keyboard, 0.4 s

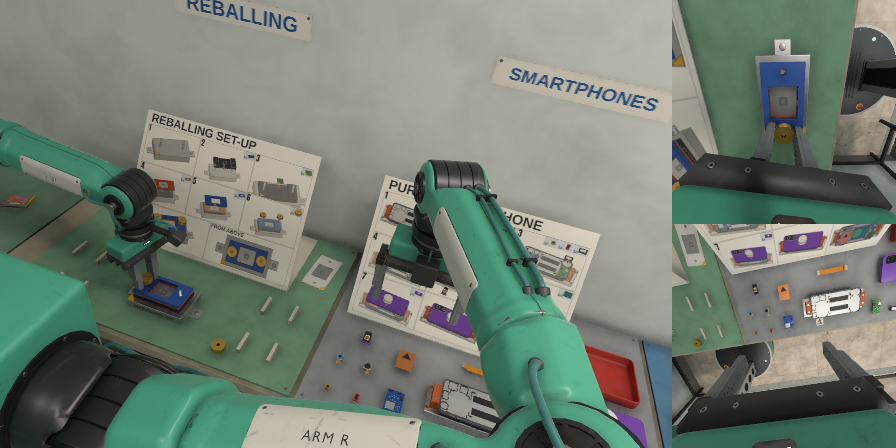R 180 537 511, 0 100 0, 95 0 -33, 110. L -306 737 713, 0 100 0, -51 0 -86, 26. Base. Camera 793, 7 61 79, 99 -11 0

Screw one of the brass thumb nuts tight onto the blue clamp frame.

L> e51 x11
